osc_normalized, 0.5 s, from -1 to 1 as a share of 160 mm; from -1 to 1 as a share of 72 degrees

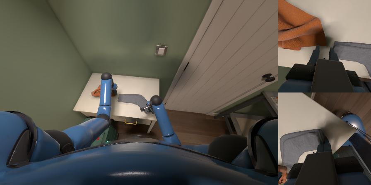R 395 -88 886, 10 7 -99, -82 -57 -12, 5. L 551 252 904, 0 0 -100, -6 -100 0, 34. Base. Head 1 58. Camera 97 0 1649, 53 1 -85, 2 -100 0

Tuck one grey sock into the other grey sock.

[0.400, 0.321, 0.188, -0.025, 0.026, 0.153, 0.91, 0.000, 0.000, 0.000, 0.000, 0.000, 0.000, 0.28, 0.000, 0.000, 0.000, 0.000, 0.000]
